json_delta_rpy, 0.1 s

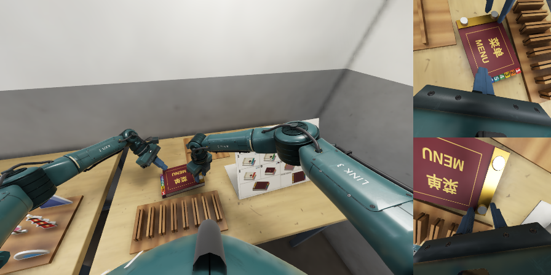R 487 35 50, 0 0 -100, 77 -64 0, 36. L 524 210 66, -10 -59 -80, -98 17 -1, 0. Base. Head 1 40. Camera 114 1 602, 76 1 -64, 2 -100 0

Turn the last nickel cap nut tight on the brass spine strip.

{"right": {"rotation": {"roll": 0.0, "pitch": 0.0, "yaw": -5.6}, "grip": 0.02}}
